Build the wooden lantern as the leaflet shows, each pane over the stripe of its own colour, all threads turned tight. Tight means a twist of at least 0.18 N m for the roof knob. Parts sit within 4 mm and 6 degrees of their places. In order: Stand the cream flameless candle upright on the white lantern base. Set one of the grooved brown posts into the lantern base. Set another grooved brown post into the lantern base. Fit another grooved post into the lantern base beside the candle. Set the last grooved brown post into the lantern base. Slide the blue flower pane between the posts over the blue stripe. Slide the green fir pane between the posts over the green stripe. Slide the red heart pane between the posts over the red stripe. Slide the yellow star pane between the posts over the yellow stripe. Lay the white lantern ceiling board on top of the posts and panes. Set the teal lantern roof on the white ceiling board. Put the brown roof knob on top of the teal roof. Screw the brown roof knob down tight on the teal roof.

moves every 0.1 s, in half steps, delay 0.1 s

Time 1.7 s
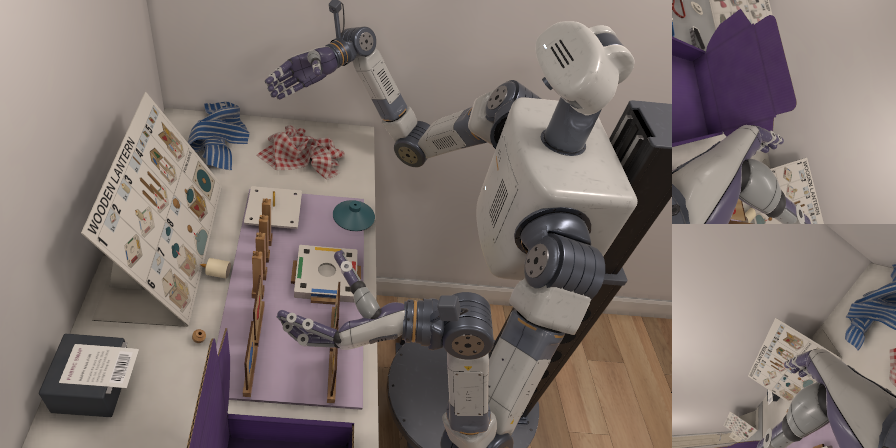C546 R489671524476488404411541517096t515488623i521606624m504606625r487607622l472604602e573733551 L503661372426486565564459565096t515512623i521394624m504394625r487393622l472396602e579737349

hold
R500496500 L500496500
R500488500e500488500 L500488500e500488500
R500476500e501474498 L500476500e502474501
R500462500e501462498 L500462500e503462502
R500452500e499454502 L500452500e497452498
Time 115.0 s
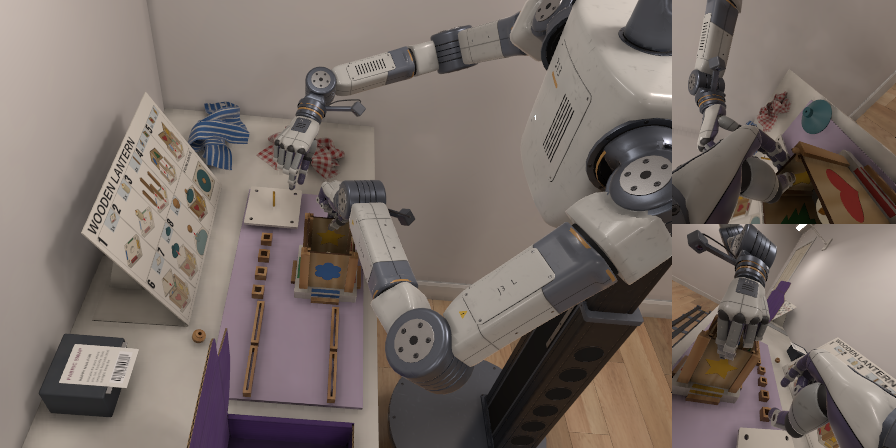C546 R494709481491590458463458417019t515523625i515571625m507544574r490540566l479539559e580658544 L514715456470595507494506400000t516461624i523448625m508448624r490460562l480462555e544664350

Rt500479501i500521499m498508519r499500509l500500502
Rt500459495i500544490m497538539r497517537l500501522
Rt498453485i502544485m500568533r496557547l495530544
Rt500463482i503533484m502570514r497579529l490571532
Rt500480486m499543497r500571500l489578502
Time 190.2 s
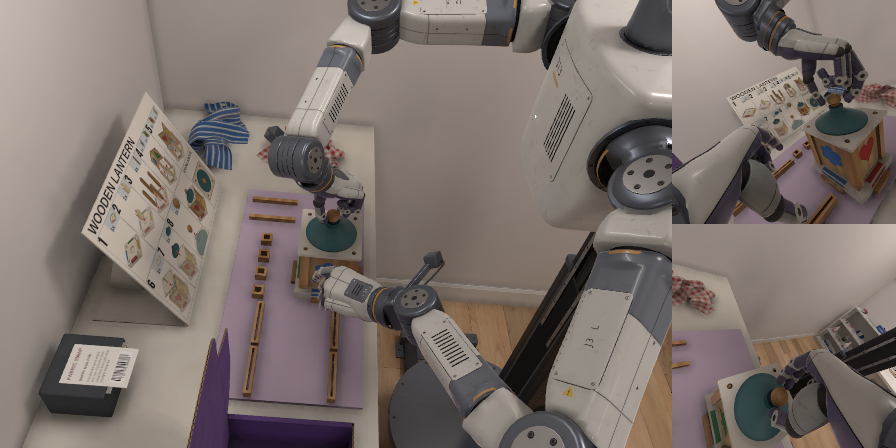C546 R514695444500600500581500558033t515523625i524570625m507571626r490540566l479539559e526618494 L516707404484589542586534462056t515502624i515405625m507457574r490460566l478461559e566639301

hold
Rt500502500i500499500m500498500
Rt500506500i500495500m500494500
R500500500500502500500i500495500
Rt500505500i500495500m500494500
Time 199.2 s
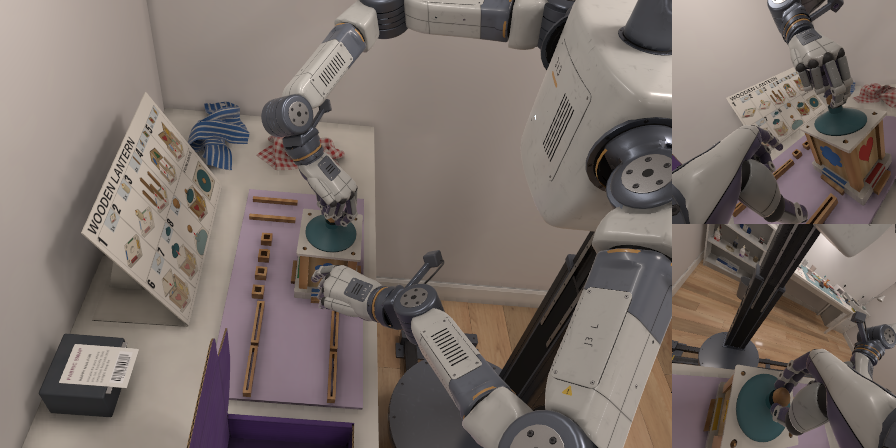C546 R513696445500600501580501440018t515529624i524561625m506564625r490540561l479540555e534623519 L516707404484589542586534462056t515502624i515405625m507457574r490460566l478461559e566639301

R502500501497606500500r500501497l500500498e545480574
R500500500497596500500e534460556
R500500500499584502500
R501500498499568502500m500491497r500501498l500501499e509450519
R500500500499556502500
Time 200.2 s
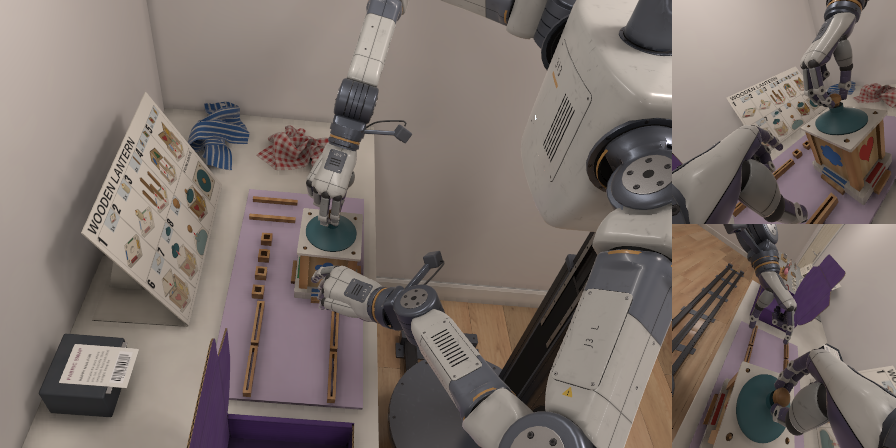C546 R514696444500600500458500409019t514529624i523561625m507564626r490543556l478542551e544611537 L516707404484589542586534462056t515502624i515405625m507457574r490460566l478461559e566639301

R497502500500582500500t502513497i499495499m499492497e511572498
R496502499500600500500t502514496i499494498m499491496
R497500498502612501500m500491497
R498500499502616501500e468572428
R498500499500618500500
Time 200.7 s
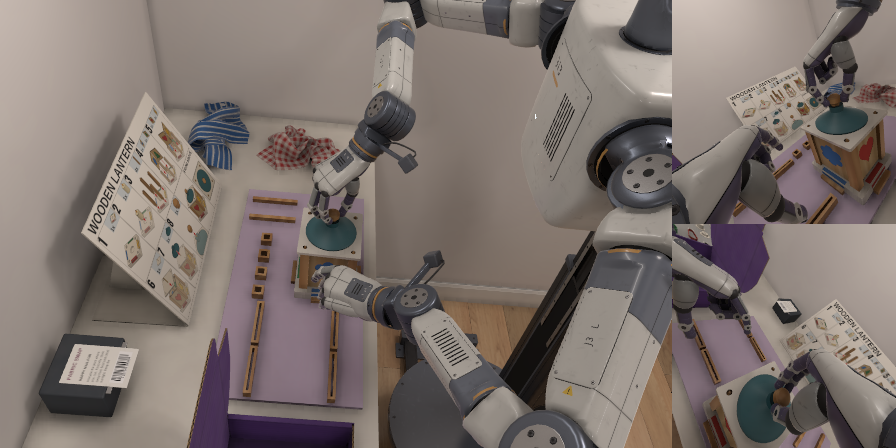C546 R514696444501600500407500464018t514529624i523561625m506564626r489543556l478542551e546629535 L516707404484589542586534462056t515502624i515405625m507457574r490460566l478461559e566639301

R498502499500618500500e465564401
R502500501503594500500
R503500500503550500500
R502500501503516500500
Rt501510497i500497499m500493497r500501500
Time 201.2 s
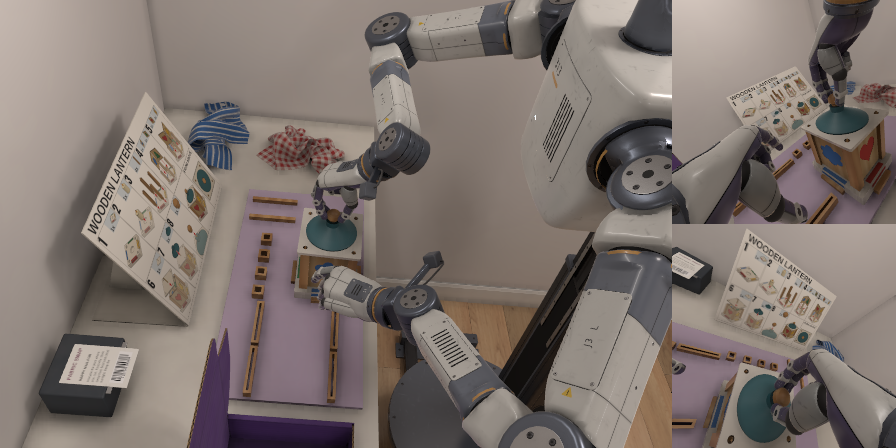C546 R513696444500600499410500544018t514529624i524561625m506564626r489543556l478542551e540643516 L516707404484589542586534462056t515502624i515405625m507457574r490460566l478461559e566639301

hold
hold
R500500500500496500500t501509498m499494498
R500500500500490500500t500504499i500499499m500498499 L499498502501500498500
R500500500500476500500t500499500i500501500m500501500 L498494516506496492500
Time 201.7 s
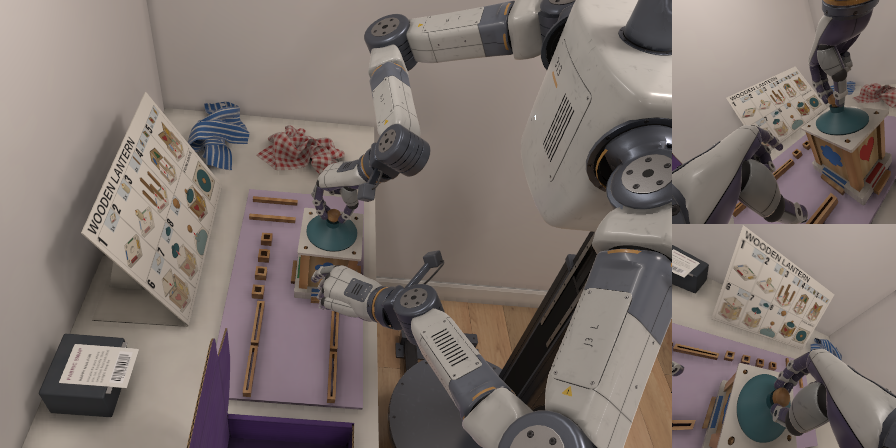C546 R513696444500600500410500544019t515529624i524561625m507564626r490543556l478542551e540643516 L516707404484589542586534462056t515502624i515405625m507457574r490460566l478461559e566639301

R502500501500458500500t500497500i500503500m500503500 L496488537512492484500e463494520
R502500501500432500500t500495500i500505500m500504500 L493482559521488473500e422470540
R502500501500410500500t500494500i500507500m500506500r500498503l500499503 L489478573526484467500e390444561
R500500503500394500500t500498500r500499503 L487478584532480462500e388442575
R502500504500384500500m500502499r500498506l501498506 L486478596540476457500e409466580
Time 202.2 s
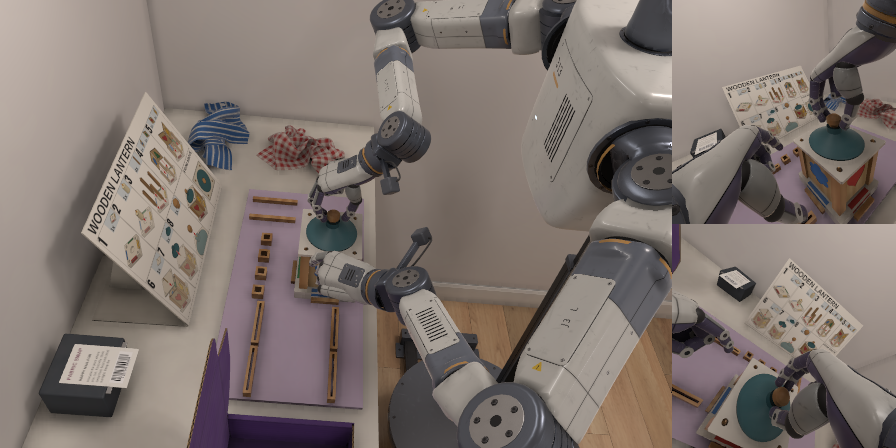C546 R514696444500600500400500500030t515523624i524567625m507569626r490543557l478542552e542636527 L515703415495584553593523473056t515502624i515405625m507457574r490460566l478461559e552634308

R503500502498386499500i499501500r500499504l500499503 L490490583538478463500e446504565
R503498500498396499500l500500503 L494508560529484477500e480534542
R501498498498406499500r500500502l500500502 L498524538520490485500
R498498499498424499500r500500502e478414487 L498522520513494492500
R497498500497442500500r500500502 L499516509
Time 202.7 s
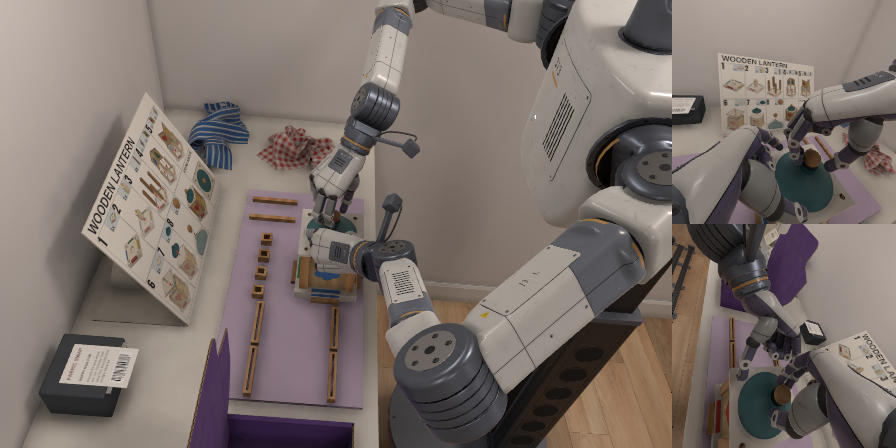C546 R515696445500600501441501419032t515523624i523570625m507571625r490541563l478540557e546617539 L513702434505566575600503492056t515502624i515405625m507457574r490460566l478461559e540635323

R499498502498452499500r500500502l501500501 L499514502
R499498502500454500500e483468478 L500514500
R497498500500456500500e498516499 L500512500
R500500500500448500500l500499501e511564513 L501512498
R500500500500434500500e511594505 L500512500
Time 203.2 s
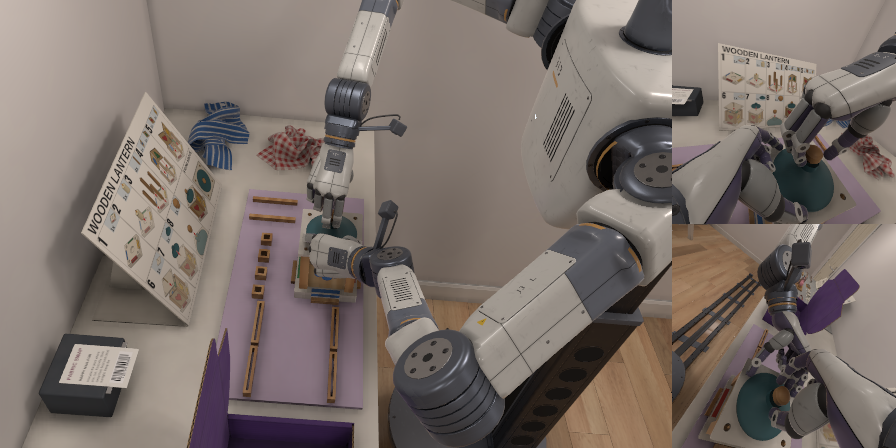C546 R514696445500600501482501402032t515523624i523570625m507571625r490541565l479540559e542606534 L513706435505564576600501493056t515502624i515405625m507457574r490460566l478461559e541639324

R499500502498422499500e503590490 L501514498
R499502502498412499500 L501516498
R497502500500396500500 L501522496t495499500
R498502499502382501500 L501526496
R497500498500376500500e445504402 Lt491499500
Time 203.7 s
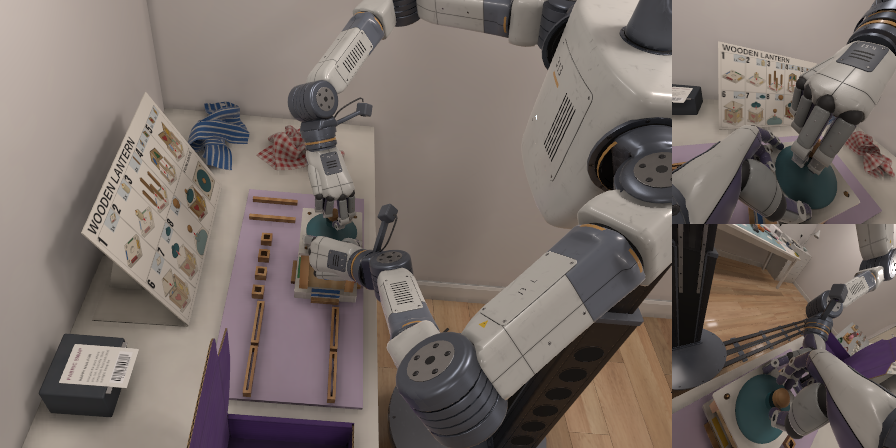C546 R514696445499600500551500414032t515523624i523570625m507571625r490541565l478539560e540624529 L513707435505564577600502492057t521502624i517404625m507457574r490460566l478461559e542641324

R496502499503376500500 Lt489499500i497501501
R493502503503374500500e453482393 Lt487499500
R495502504503372500500e462472399 Lt485499499
R494500501503376502500 Lt487500499i495499499
R494500501503396502500e480476432 Lt492495500i496504500r500499499
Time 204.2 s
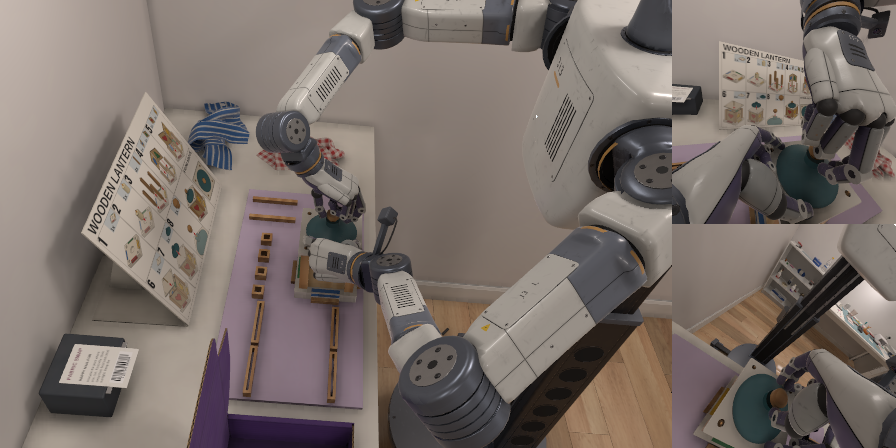C546 R514696445501600499600500504032t515523624i523570625m507571625r490541565l478539560e529622505 L513707435505563577600502492056t522502625i519405626m507457574r490460566l478461559e542641323

R493502503503442502500 Lt493490501i497509501m500500497r500500497l501499498
R494502505502480501500 Lt493489501i497511501
Lt493491501i497509501m500500497r500500497l501500497
Lt493493500i497508500m500500497r500500497l500500498
Li496507500m500500497l500500498
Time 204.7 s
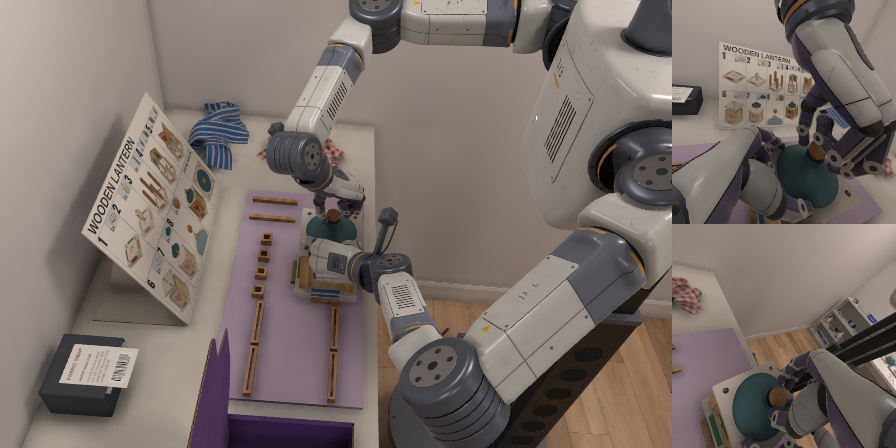C546 R514695445500600499587500550032t515523624i523570625m507571625r490541565l478539560e526619496 L513708435504563577600503492055t523500625i519405626m507457571r490460563l479460557e542642323

Lt492494500i496506500m500500497r500500497l500500498
R494502501 Lt492496501i496505501m500500497r500499498l500499498
R492502501 Lt492498500i496503500m500499499l500499499
L502520501m500500501r500499501l501500501
Lt492499500m500500503r500499502l501501502
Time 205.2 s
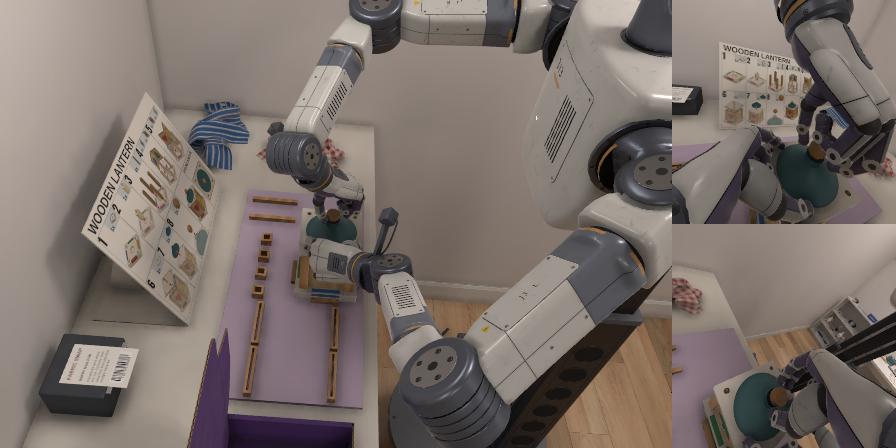C546 R514696445500600500587500549032t515523624i523570625m507571625r490541565l478539560e526619496 L513708435504563577600503492055t523500625i519404626m507456566r490460559l478459554e542642323

Li496502500m500500503r500500503l501501503
Lt492499500m500500503
Rt500503500i500498500m500497500 Lt492500500r500500502l500500502
Rt500505500i500496500m500496500 Lm500500502r500500502
R496502502500502500500m500496500
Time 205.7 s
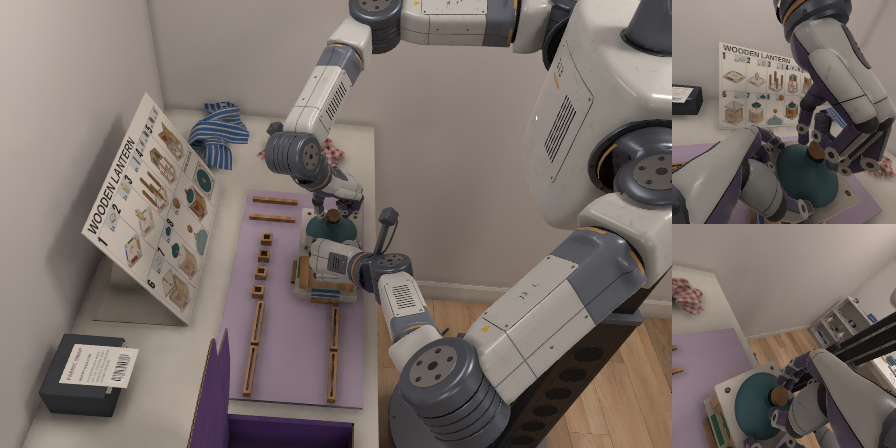C546 R514696445500600500587500549029t515525624i523569625m507569625r490541565l478539560e526619496 L513708435504563577600503492055t523501624i519404626m507456571r490459563l479460557e542642323

Rt500504500i500496500m500496500 Lm500500502l500500501
R496502502500504500500t500504500i500496500m500496500 Li496501500
R497502500500504500500t500499500i500496500m500496500 Lr500500501
R497502500500506500500t501500500i500501500m500501500
R496502502500514500500t501508498i500498499m500498499l501500499
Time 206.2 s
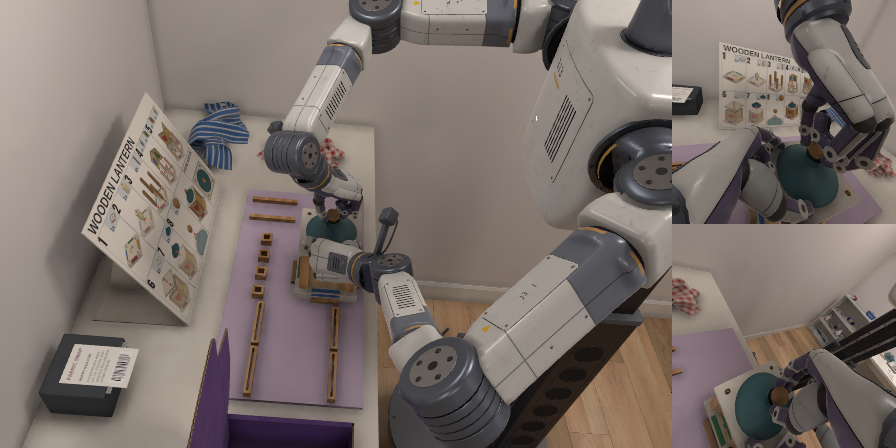C546 R514696445499600500588501547022t515527625i524564625m507564625r490541565l478539560e526620496 L513708435504563577600503493055t523501624i519404626m507456573r490459565l478460558e542642323

R496502502500528500500t501516496i499495498m499495498r500500497l501500497
R496502502498560499500t502520494i499491498m499491497
R496502502498594499500i499491498r500500497l501500497e515510558
R498502503498614499500t503519494i499490498m500491497r500500497l501501497
R498502503498620499500m500492497
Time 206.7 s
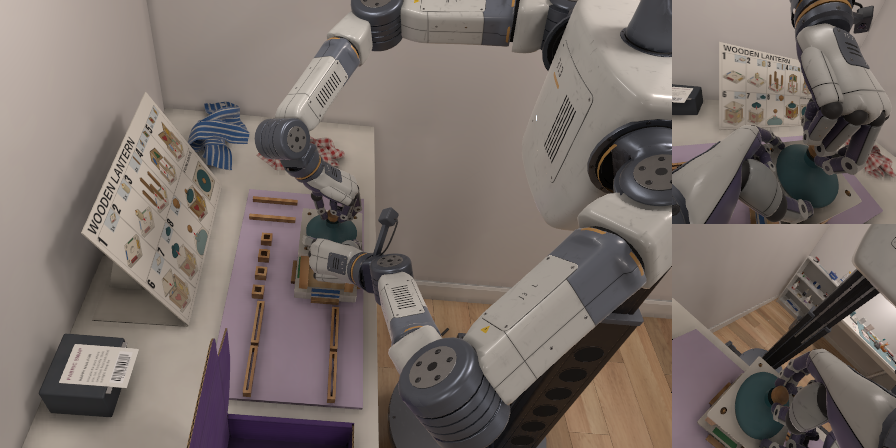C546 R513696445499600500600501499018t514530624i524564625m506563625r490541562l479539556e528622503 L513708435504563577600503492055t523501624i519404626m507456573r490459565l478460558e542642323

R498502503498620499500i498491497r500500497l500500498e543506602
R496502502498620499500r500501497l500500498
R496502502497622500500e552486599
R498502503499620502500
R498502503497604500500r500501498l500501499
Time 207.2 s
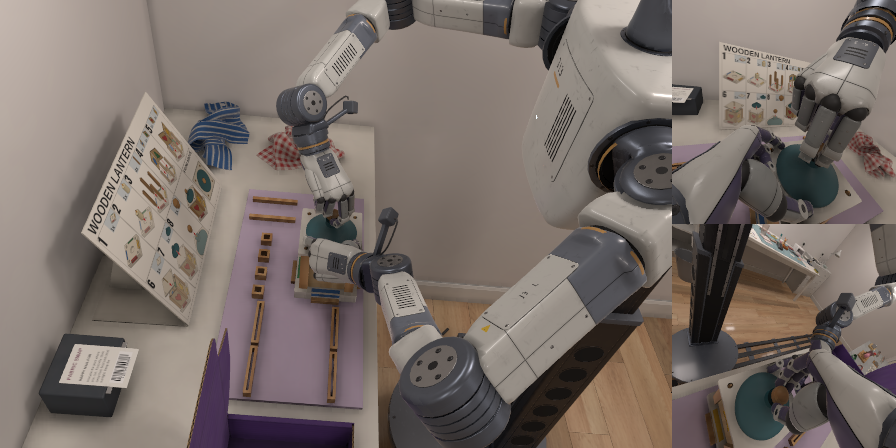C546 R513696445500600501549501413018t514530624i524564625m506563625r490541558l479540553e538622526 L513708435504563577600503492055t523501624i519404626m507456573r490459565l478460558e542642323

R496502502497582500500e526460543
R496502502497570500500t504517494m500493497l500501499
R496502502500564500500t504518494r499501499l500501499
R499502502500562500500t503514496i498492498m500494498e511482515
R500502500498560499500t502515495i498491497m500493497e520526520
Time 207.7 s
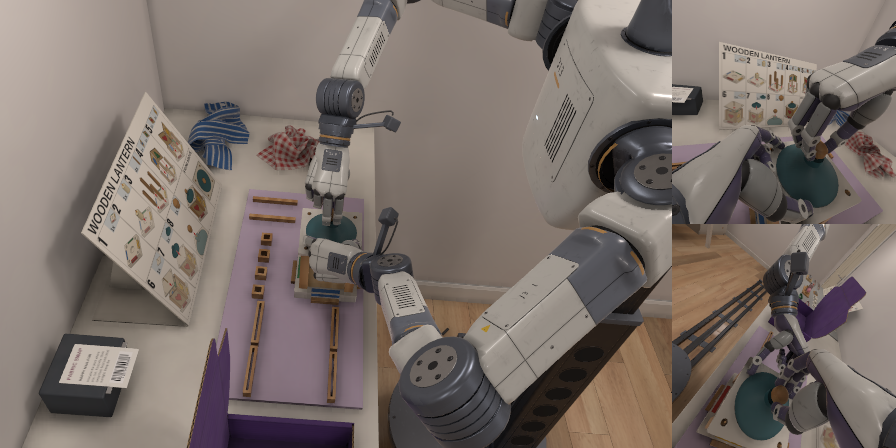C546 R513696445500600501482501402018t515531624i524564625m506563625r490542556l478541551e544613537 L513708435504563577600503492055t523500624i519404626m507456573r490459565l478460558e542642323

R500502500498558499500e533568526
R499502502500562500500t503518494i499490497m500492497e538588522
R498502503500572500500t504519494
R496502502500582500500
R496500499499578502500
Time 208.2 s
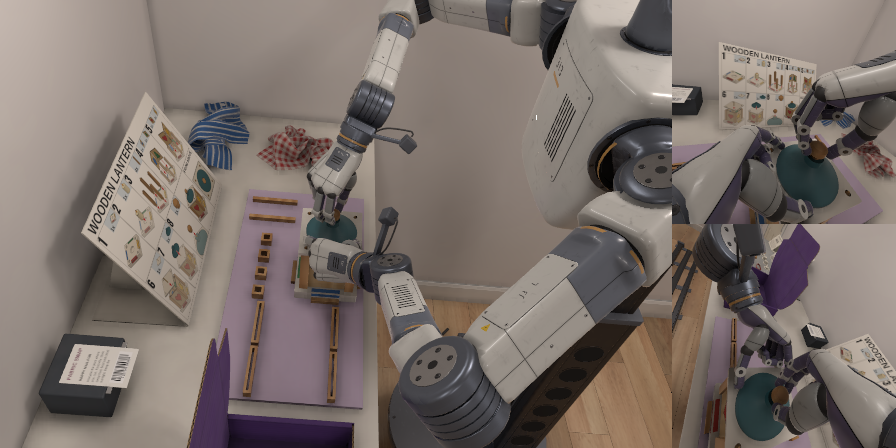C546 R514696445500600500432500426018t514531624i524564625m506563625r489543556l478541551e551626541 L513708435504563577600503492055t523501624i519404626m507456573r490459565l478460558e542642323

R496500499499568502500
R496500502500556500500
R496500502500544500500
R496500502502526501500
hold
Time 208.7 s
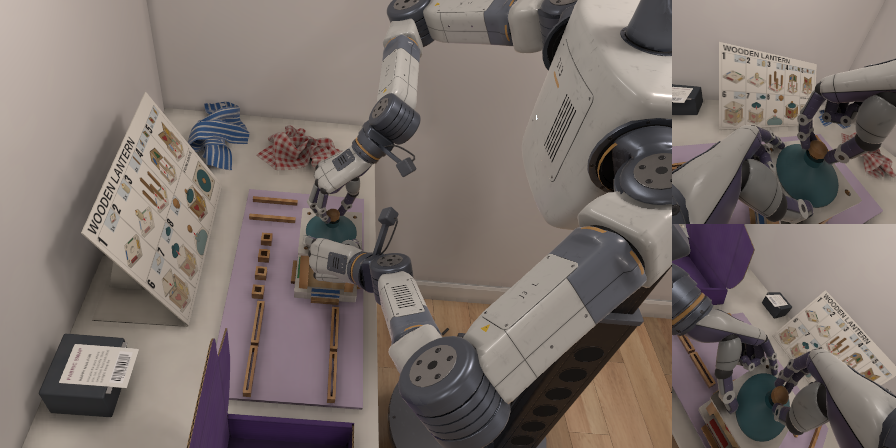C546 R514696445499600499405499468018t513530624i524563625m506563625r489543556l478541551e551639536 L513708435504563577600503492055t523500624i519404626m507456573r490459565l478460558e542642323

R494500501501502498500
Rt507518494m499491496
hold
hold
R496500502500494500500t503510498i499495499m500496499
R496502502500486500500t499500500i500499500m501500500
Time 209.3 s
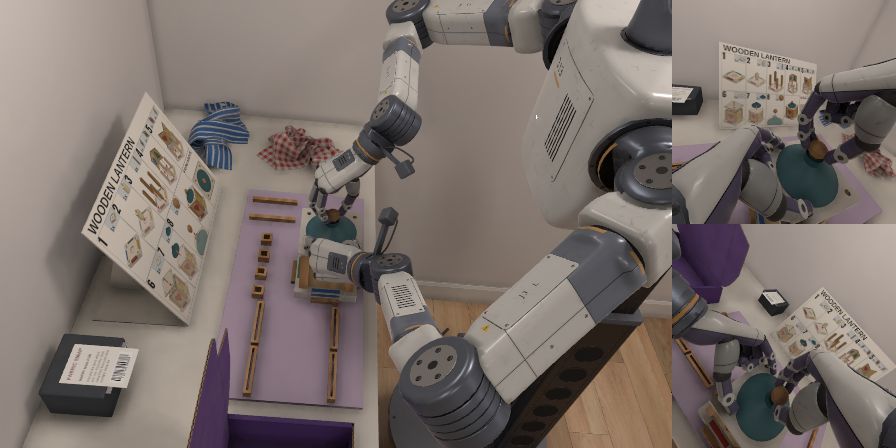C546 R514696445500600500405500469018t513530624i525563625m506563625r489543556l478541551e551639535 L513708435504563577600503492055t523500624i519404626m507456573r490459565l478460558e542642323

R496502502500472500500t500498500i500502500m501503500
R497502500501458498500t500497500i500504500m500505500e504468522
R499502502501432498500t501494500i500507500m500508500r500499502l500499501
R499502502501414498500i499506500m500506500r500499504l500499504
R496502502498414499500t501497500i499503500m500503500l500499503e488428513
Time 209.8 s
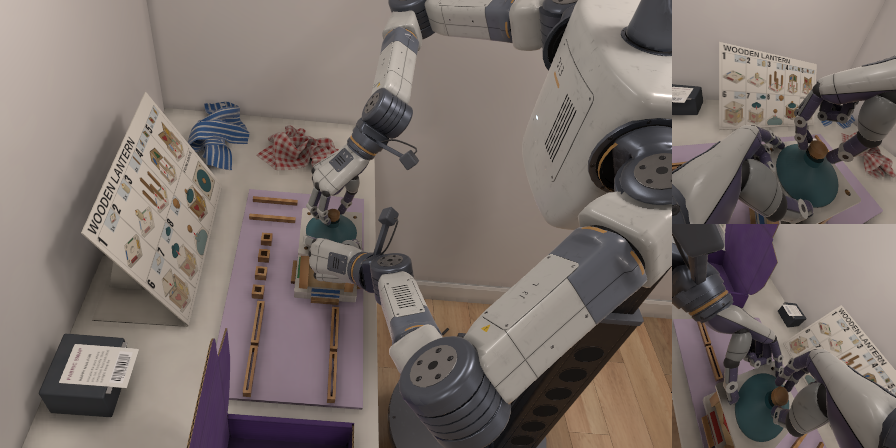C546 R514696445500600501419500441027t513526624i525568625m506568625r489542557l478541551e552633539 L513708435504563577600503493055t523500624i519404626m507456573r490459565l478460558e542642323

R496502502498424499500t501499500r500499506l501499505e473422496
R496502502498432499500
R496502502500434500500r500499505l501499504
R494502501498434499500t501500500r500500502
R496502499498432499500r500500502e492532484
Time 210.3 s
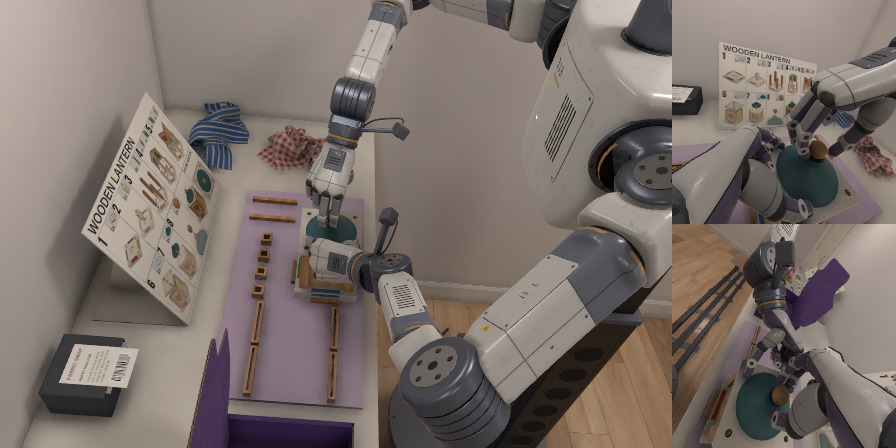C546 R514696445499600501473500404034t514523624i524571625m506572625r490541564l478539558e547617539 L513708435504563577600503493055t523500624i519404626m507456573r490459565l478460558e542642323

R497502500498422499500e493560478
R500502503501412498500
R499500502500434500500
R497500498498470499500
hold
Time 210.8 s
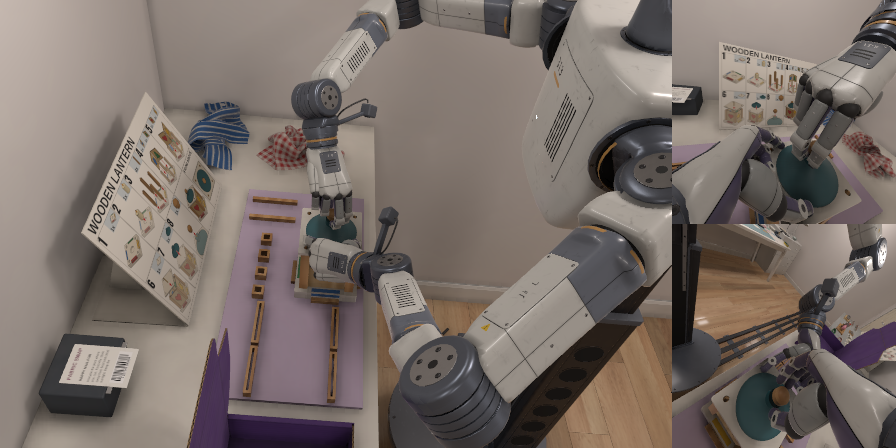C546 R513696445499600500536500407034t515523624i524571625m506572625r490541566l479539559e543626533 L513708435504563577600503492055t523500624i519404626m507456573r490459565l478460558e542642323

hold
hold
hold
Rt500504500i500496500m500496500
R496502499
